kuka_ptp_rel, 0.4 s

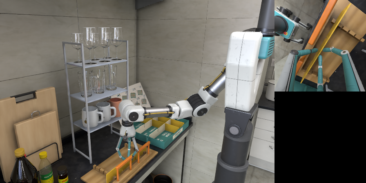R joints 31 -6 -60 73 23 -95 56, 484 130 66, 0 0 -100, 100 5 0, 22, tips 0 -17 199, 15 9 199, -15 9 199. Torso joints 547. Base. Camera -143 823 746, 60 -74 -31, -77 -63 1

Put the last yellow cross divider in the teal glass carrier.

PTP_REL {A1 0.06, A2 -0.08, A3 0.00, A4 -0.14, A5 0.01, A6 0.05, A7 -0.01}
GRIP(14.5)
SET_thumb({thumb_x 0.0, thumb_y 5.5, thumb_z 0.5})
SET_index({index_x -3.9, index_y -2.0, index_z -0.1})
SET_middle({middle_x 3.7, middle_y -1.9, middle_z 0.1})
